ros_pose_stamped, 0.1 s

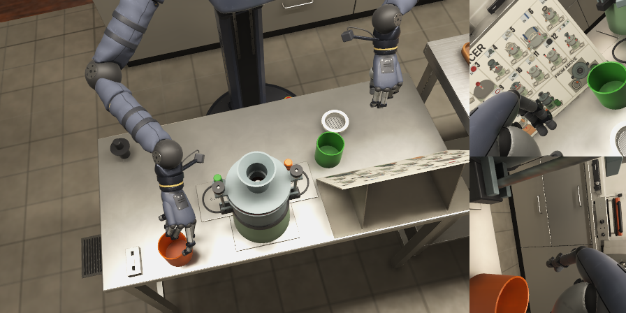R 625 -422 148, 21 -54 -82, 93 36 0, 96, tips 15 -11 123, 23 103 125, 6 105 125, -10 40 66, -22 39 59. L 442 234 171, 0 0 -100, -96 27 0, 27, tips 15 -26 124, 23 -68 126, 6 -68 125, -10 -40 66, -21 -39 60. Base. Camera 1023 -286 1178, -47 7 -88, 32 94 -9
right_pose: {position: {x: 0.6247, y: -0.4224, z: 0.1481}, orientation: {x: 0.538, y: 0.787, z: -0.172, w: 0.248}}
right_gripper: {position: 0.0960}
right_thumb: {thumb_x: 0.0153, thumb_y: -0.0113, thumb_z: 0.1229}
right_index: {index_x: 0.0233, index_y: 0.1032, index_z: 0.1252}
right_middle: {middle_x: 0.0064, middle_y: 0.1053, middle_z: 0.1250}
right_ring: {ring_x: -0.0098, ring_y: 0.0402, ring_z: 0.0659}
right_little: {little_x: -0.0216, little_y: 0.0394, little_z: 0.0593}
left_pose: {position: {x: 0.4418, y: 0.2337, z: 0.1709}, orientation: {x: 0.605, y: -0.796, z: 0.001, w: 0.000}}
left_gripper: {position: 0.0271}
left_thumb: {thumb_x: 0.0151, thumb_y: -0.0258, thumb_z: 0.1239}
left_index: {index_x: 0.0233, index_y: -0.0682, index_z: 0.1256}
left_middle: {middle_x: 0.0061, middle_y: -0.0676, middle_z: 0.1248}
left_ring: {ring_x: -0.0098, ring_y: -0.0403, ring_z: 0.0659}
left_little: {little_x: -0.0214, little_y: -0.0391, little_z: 0.0597}
base: {forward: 0.0000, left: 0.0000, turn_left: 0.000}

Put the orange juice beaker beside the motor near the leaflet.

right_pose: {position: {x: 0.6262, y: -0.4391, z: 0.1218}, orientation: {x: 0.532, y: 0.784, z: -0.180, w: 0.264}}
right_index: {index_x: 0.0234, index_y: 0.1050, index_z: 0.1245}
right_middle: {middle_x: 0.0064, middle_y: 0.1057, middle_z: 0.1250}
right_ring: {ring_x: -0.0099, ring_y: 0.0410, ring_z: 0.0654}
right_little: {little_x: -0.0211, little_y: 0.0391, little_z: 0.0594}
left_pose: {position: {x: 0.4419, y: 0.2338, z: 0.1708}, orientation: {x: 0.605, y: -0.796, z: 0.001, w: 0.000}}
left_gripper: {position: 0.0272}
left_thumb: {thumb_x: 0.0153, thumb_y: -0.0255, thumb_z: 0.1239}
left_middle: {middle_x: 0.0061, middle_y: -0.0676, middle_z: 0.1247}
left_ring: {ring_x: -0.0099, ring_y: -0.0403, ring_z: 0.0653}
left_little: {little_x: -0.0212, little_y: -0.0391, little_z: 0.0598}
